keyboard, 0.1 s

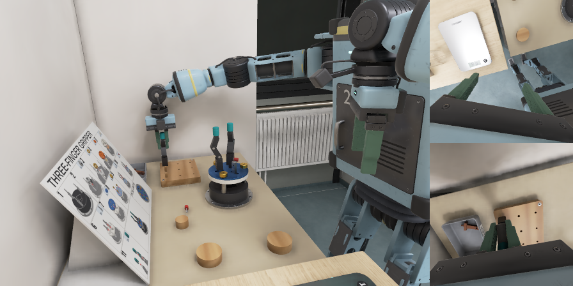R -221 371 1050, 0 100 0, 98 0 21, 19. L 251 190 453, 0 100 0, 30 0 95, 94. Base. Camera 473, -1 33 94, 100 4 0

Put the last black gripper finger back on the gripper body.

R> r2 x19
